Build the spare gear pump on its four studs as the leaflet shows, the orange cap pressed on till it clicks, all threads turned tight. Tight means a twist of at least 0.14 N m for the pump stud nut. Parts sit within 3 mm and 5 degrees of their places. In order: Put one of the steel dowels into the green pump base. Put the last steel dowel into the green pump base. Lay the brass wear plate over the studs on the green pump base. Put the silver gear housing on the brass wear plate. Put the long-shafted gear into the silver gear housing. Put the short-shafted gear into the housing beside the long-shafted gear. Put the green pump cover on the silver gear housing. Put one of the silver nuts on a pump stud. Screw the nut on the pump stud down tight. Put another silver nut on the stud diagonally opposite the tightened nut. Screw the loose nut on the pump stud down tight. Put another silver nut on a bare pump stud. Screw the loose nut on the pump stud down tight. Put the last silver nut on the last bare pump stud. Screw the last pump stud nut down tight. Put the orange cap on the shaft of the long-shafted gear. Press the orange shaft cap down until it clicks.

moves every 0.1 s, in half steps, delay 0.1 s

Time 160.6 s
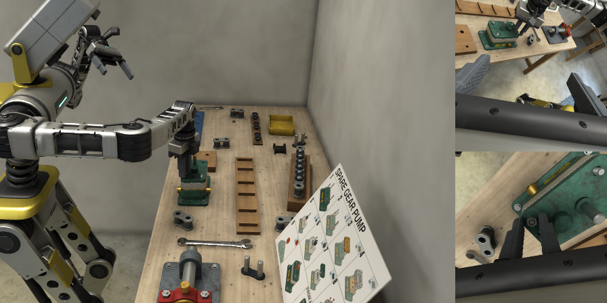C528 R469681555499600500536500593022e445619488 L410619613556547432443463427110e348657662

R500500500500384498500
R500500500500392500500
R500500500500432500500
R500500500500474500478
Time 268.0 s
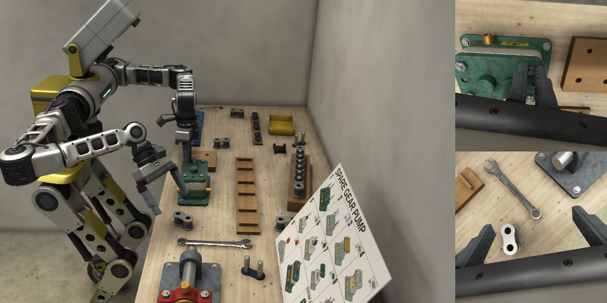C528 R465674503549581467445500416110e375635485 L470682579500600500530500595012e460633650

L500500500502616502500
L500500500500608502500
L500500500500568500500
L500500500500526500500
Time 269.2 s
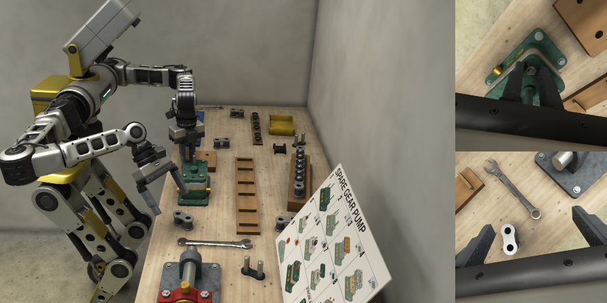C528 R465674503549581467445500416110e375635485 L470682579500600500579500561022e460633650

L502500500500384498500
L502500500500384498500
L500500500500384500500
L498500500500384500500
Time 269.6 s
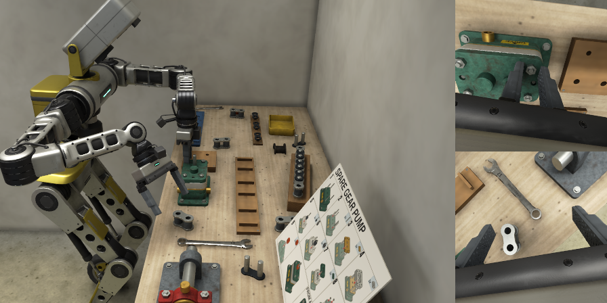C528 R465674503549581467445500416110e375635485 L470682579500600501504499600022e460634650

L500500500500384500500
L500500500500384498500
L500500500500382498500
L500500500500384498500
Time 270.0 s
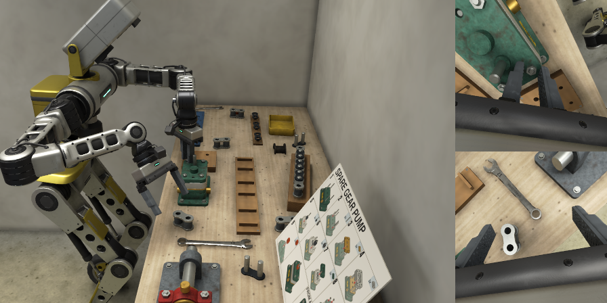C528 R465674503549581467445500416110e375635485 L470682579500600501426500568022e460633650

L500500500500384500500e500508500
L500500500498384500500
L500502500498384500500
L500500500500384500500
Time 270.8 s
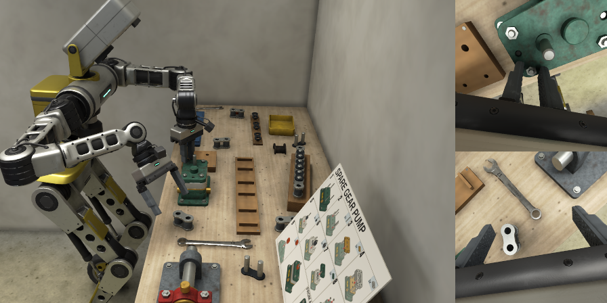C528 R465674503549581467445500416110e375635485 L470682579500600500446500416022e460634650

L500500500500384500500
L500500500500384500500
L500500500500384500500e502506498
L500500500500392500500
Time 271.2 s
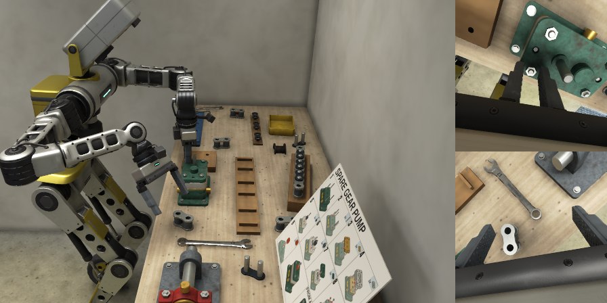C528 R465674503549581467445500416110e375635485 L470682579500600500531500405022e460634650

L500500500500432500500
L500500500500476500478
hold
L500500500500508500500
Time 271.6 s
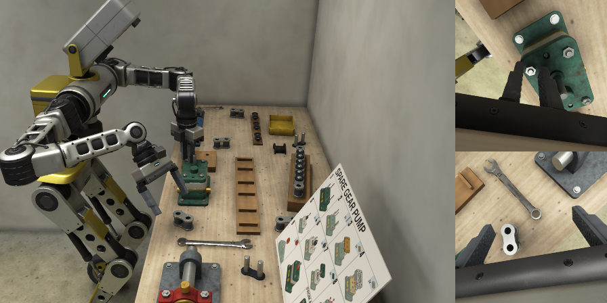C528 R465674503549581467445500416110e375635485 L470682579500600500574500433020e460635650

L500500500500550500500
L500500500500592500500
L500500500500612500500
L500500500500616500500
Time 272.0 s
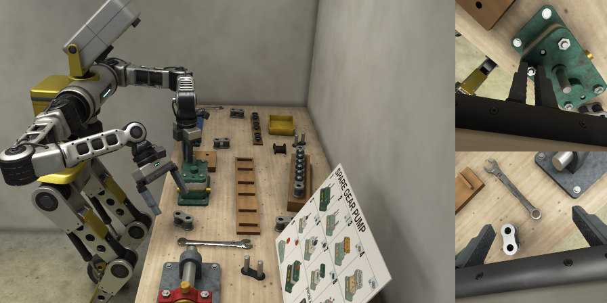C528 R465674503549581467445500416110e375635485 L470682579500600500546500411012e460635650

L500500500500616500500
L500500500500616500500
L500500500500616500500
L500500500500616500500
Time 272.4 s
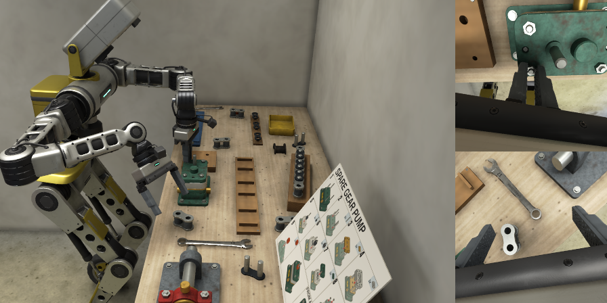C528 R465674503549581467445500416110e375635485 L470682579500600500462500408012e460634650

L500500500500616500500
L500500500502616500500
L500500500502616500500
L500500500500616502500
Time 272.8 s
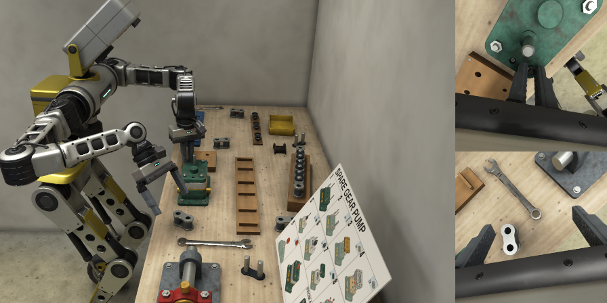C528 R465674503549581467445500416110e375635485 L470682579500600500405500470012e460634650

L500500500500616502500
L500500500500616500500
L500500500500616500500
L502500500502616500500
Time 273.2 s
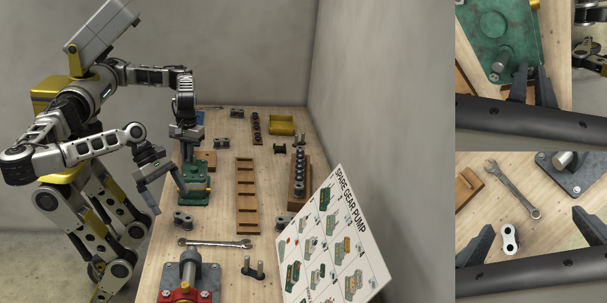C528 R465674503549581467445500416110e375635485 L469682579500600500415500553012e460633650

L502500500502618500500
L502500500500616502500
L502500500500616502500
L502500500500616500500
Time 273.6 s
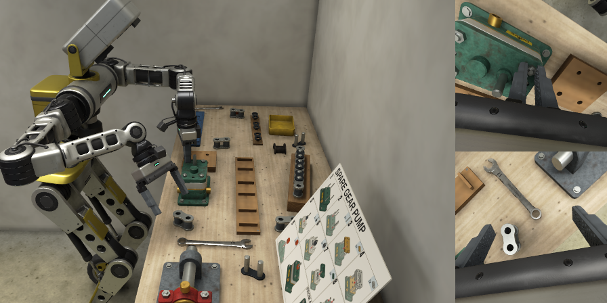C528 R465674503550581467445500416110e375635485 L469682579500600500487500599012e460633650

L502500500500616500500
L502500500500616500500
L502500500500616500500
L502500500500608500500
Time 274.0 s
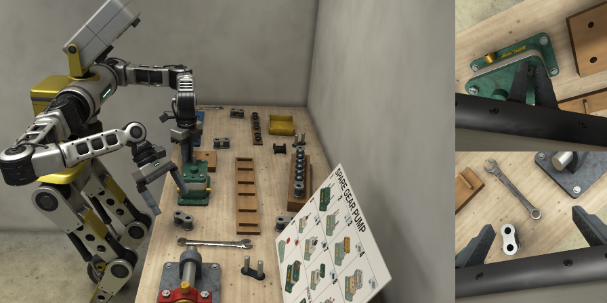C528 R465674503550581467445500416110e375635485 L469682579500600500567500574012e460633650

L502500500500568500500
hold
L500500500500504500500
hold
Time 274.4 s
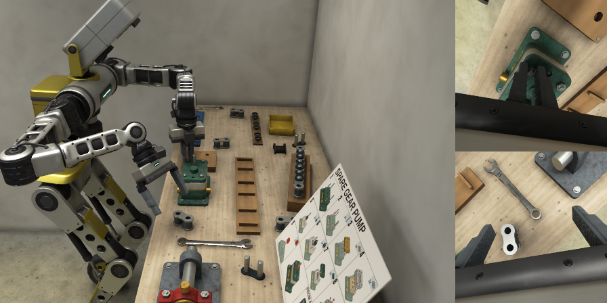C528 R465674503549581467445500416110e375635485 L469682579500600500595500531012e460633651

L500500500500500500510
hold
L500500500500492500500
L500500500500450500500e500508498
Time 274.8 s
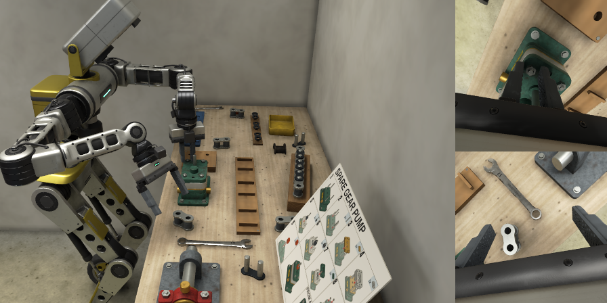C528 R465674503549581467445500416110e375635485 L470682579500600500595500530022e460633651

L500500500500408500500
L500502500500388500500
L500500500500384500500
L500500500500384500500
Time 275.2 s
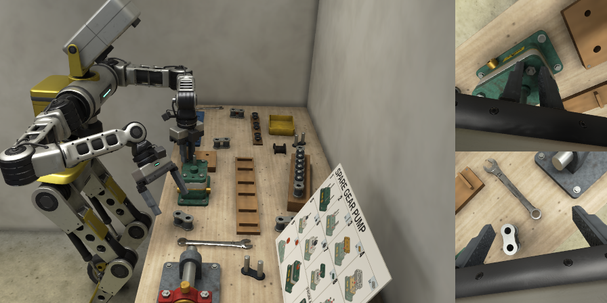C528 R465674503549581467445500416110e375635485 L470682579500600500564500577022e460634650

L500500500500384498500
L500500500500384498500
L500500500500384500500
L500500500500384500500
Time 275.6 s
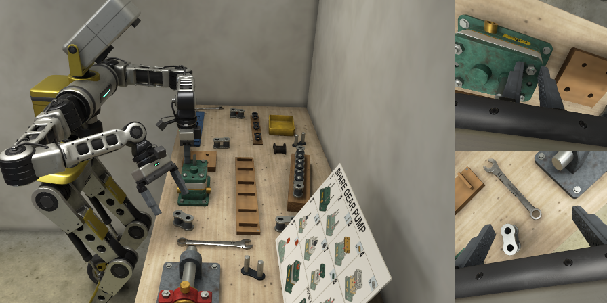C528 R465674503549581467445500416110e375635485 L470682579501600500482500598022e460634650

L500500500500384500500
L500500500500384500500
L500500500500384500500
L500500500500382498500e500506498
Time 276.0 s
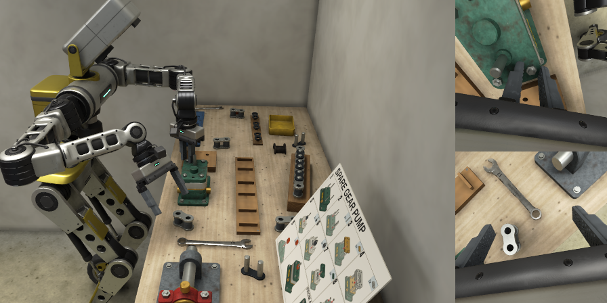C528 R465674503549581467445500416110e375635485 L470682579500600501413500550022e460634650

L500500500500382498500
L500500500500384500500
L500500500500384500500
L500500500500384498500
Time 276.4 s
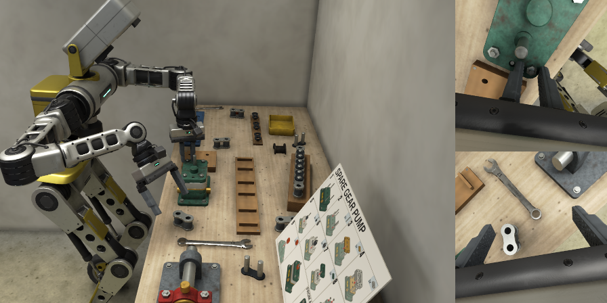C528 R465674503549581467445500416110e375635485 L470682579500600501406500465022e460634650

L498500500500384498500
L500500500498384498500
L500500500498384500500
L500500500500384500500
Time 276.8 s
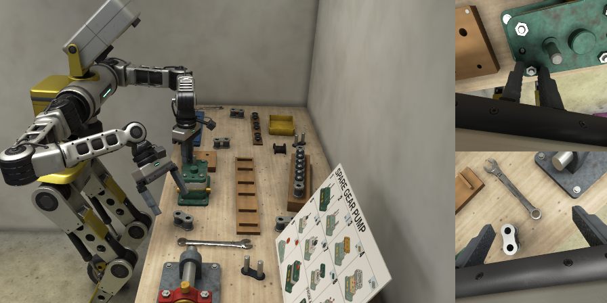C528 R465674503549581467445500416110e375635485 L470682579501600500466501406022e460634650

L500500500500384500500e500506496
L500500498500384500500
L500500500500392500500
L500500500500432500500
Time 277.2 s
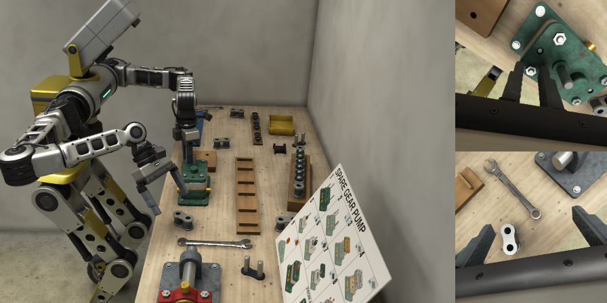C528 R465674503549581467445500416110e375635485 L470682579500600500550500414022e460635650

L500500500500476500478
hold
L502500500500508500500
L500500500500548500500
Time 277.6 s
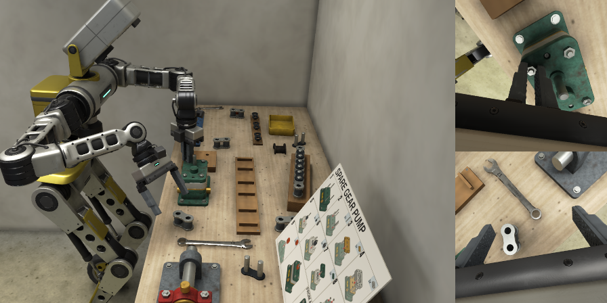C528 R465674503549581467445500416110e375635485 L469682579500600500574500433012e460635650

L500500500500590500500
L500500500500612500500
L502500500500616500500
L502500500500614500500
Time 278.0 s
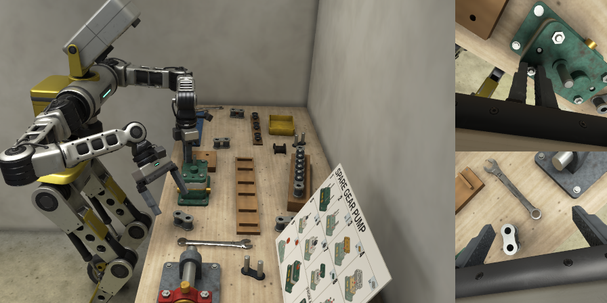C528 R465674503549581467445500416110e375635485 L469682579500600500526500404012e460635650

L502500500500614500500
L500500500500616500500
L500500500500616500500
L500500500500614500500
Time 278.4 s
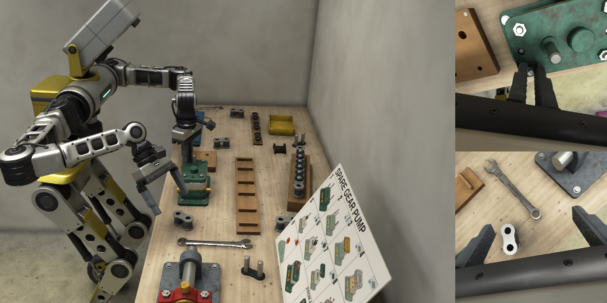C528 R465674503549581467445500416110e375635485 L469682579500600500444500417012e460634650

L500500500502614500500
L500500500502616500500
L500500500500616502500
L500500500500614502500
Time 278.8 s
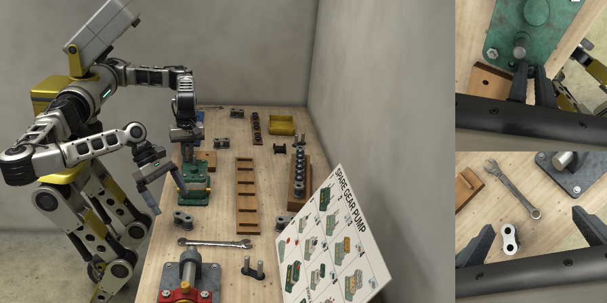C528 R465674503549581467445500416110e375635485 L470682579500600500401500489012e460634650

L500500500500614500500
L500500500500616500500
L500500500502616500500
L500500500502616500500
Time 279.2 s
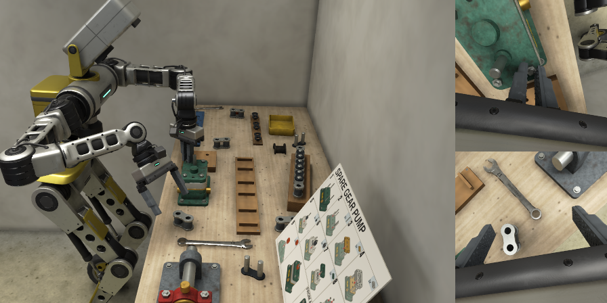C528 R465674503549581467445500416110e375635485 L470682579500600500427500568012e460634651

L500500500500614502500
L500500500500614502500
L500500500502610502500
L500500500502590500500
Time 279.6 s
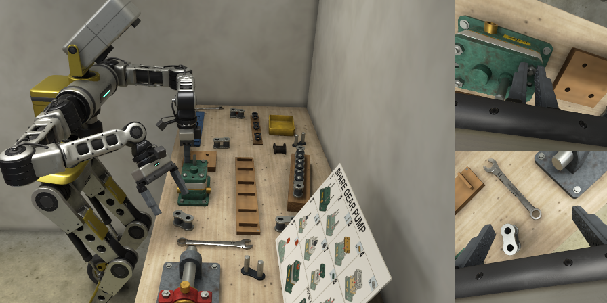C528 R465674503549581467445500416110e375635485 L470682579500600500504500600012e460633651

L500500500500568500500
L500500500500556500500
L500500500500552500500
L500500500500552500500
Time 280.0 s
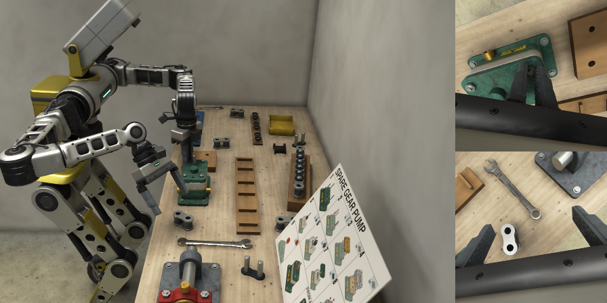C528 R465674503549581467445500416110e375635485 L470682579500600500557500582012e460633650

L500500500500550500500
L500500500500532500500
L500500500500514500500
hold
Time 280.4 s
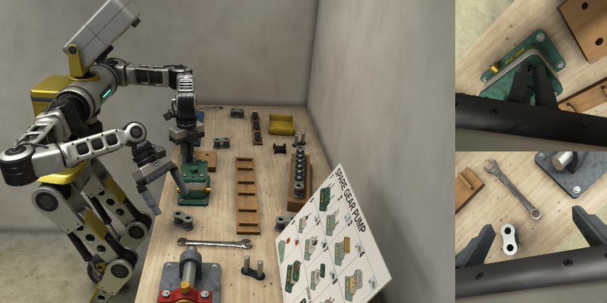C528 R465674503549581467445500416110e375635485 L470682579500600500580500560012e460633650

hold
L500500500500502500510
hold
hold
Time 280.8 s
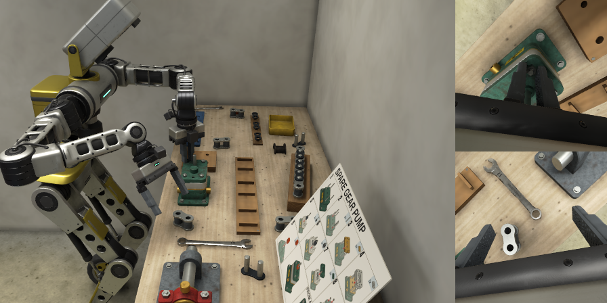C528 R465674503549581467445500416110e375635485 L470682579500600500581500559022e460633651

hold
hold
L500488500
L502474502502498500500
L505470514502490500500
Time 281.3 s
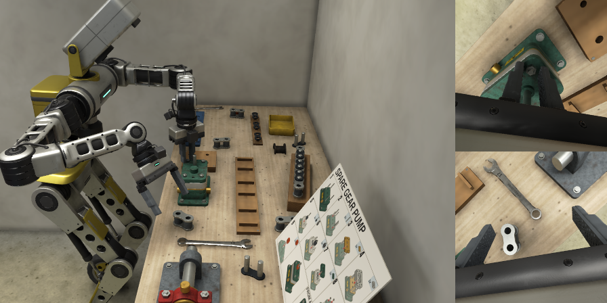C528 R465674503549581467445500416110e375635485 L470682579500600500581500558022e460633650

L508476529502478500528
L515480554502462498500
L522486574504446496500e513502563
Re500498500 L530492595506428497500e511502579
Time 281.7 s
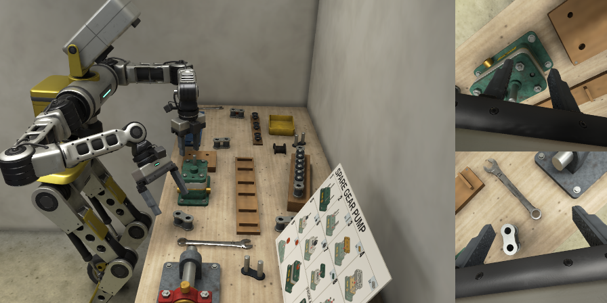C528 R465674503549581467445500416110e375635485 L471676586501600502570498571050e461630656

L535498609506412495500e506494589
L534500611507404493500e498476592
L531498607507402491500e493474584
L529502601507402489500e489488575
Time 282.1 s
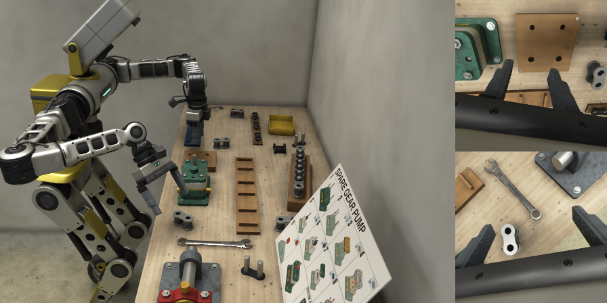C528 R465674503550581467445500416110e375634485 L479675608502600507516493599050e462628674

L528502597505402488500e486492573
L528504595505404486500
L528504591505404484500
L526506589504402482500
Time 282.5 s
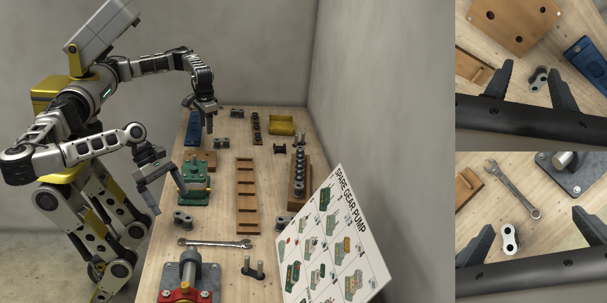C528 R465674503549581467445500416110e375635485 L485675630504599513445491583050e459626691

L526506589504402480500
L527506587504404480500
L527506585504404478500
L525508584502404476500
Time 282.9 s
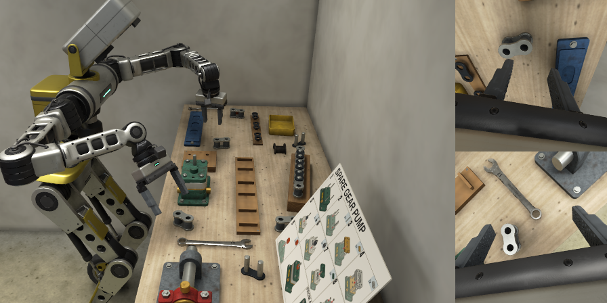C528 R465674503550581467445500416110e375635485 L491677649506598519403501524050e455626703

L525508584502406474500
L527508587502406474500
L527508587500406472500
L525510586501406470500
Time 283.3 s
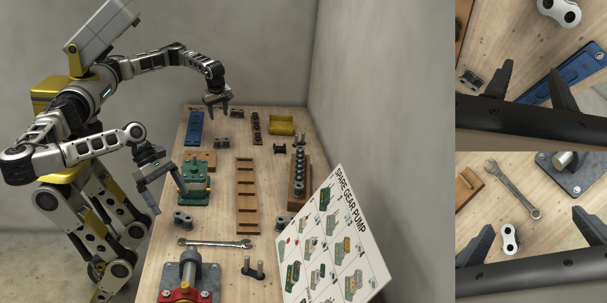C528 R465674503550581467445500416110e375635485 L496678668508596526413519455050e449628712

L525510586501406470500e475502532
L526510589501406468500
L528508591499408466500
L528512593499410464500
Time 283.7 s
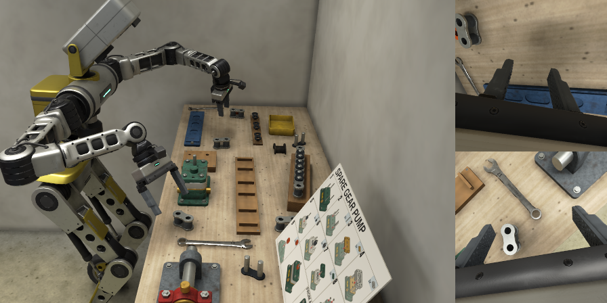C528 R465674503550581467445500416110e375635485 L502680687509594532469533411050e444629719

L530512595499410462500
L530516597499408462500
L531518603498410460500
L533520607498414460500
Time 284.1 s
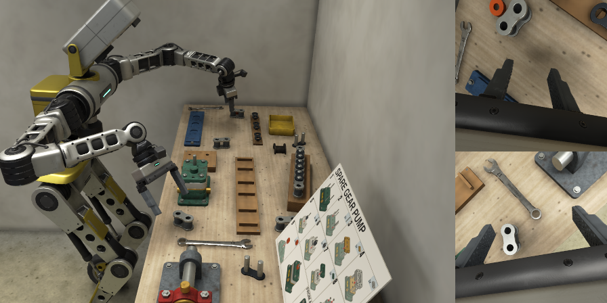C528 R465674503550581467445500416110e375635485 L508683708511592538542530414050e440632724

L531522607498418460500
L528524593499432466500
L522522574498450474500
L516522550500468482500
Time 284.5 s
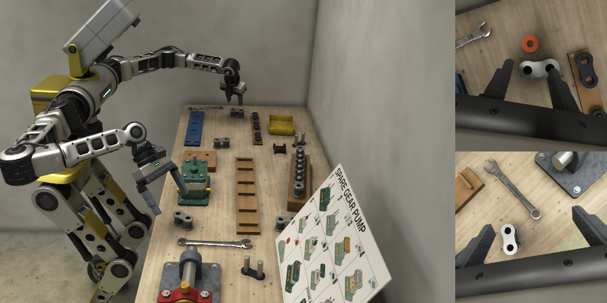C528 R465674503550581467445500416110e375635485 L515688730512589543589509455050e438636725

L509520531499480488500
L505512512501490494500
hold
hold
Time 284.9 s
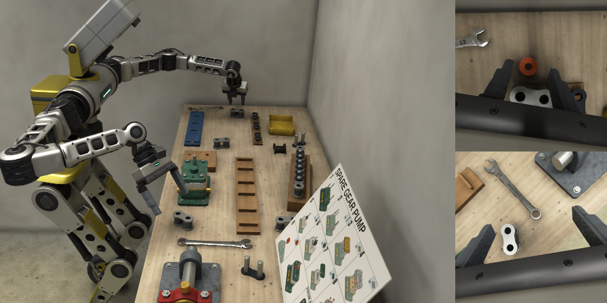C528 R465674503549581467445500416110e375635485 L517692738513589544596500472050e439638725

hold
L500520504498498500500
L499538508496496502500
L501544510498496502500
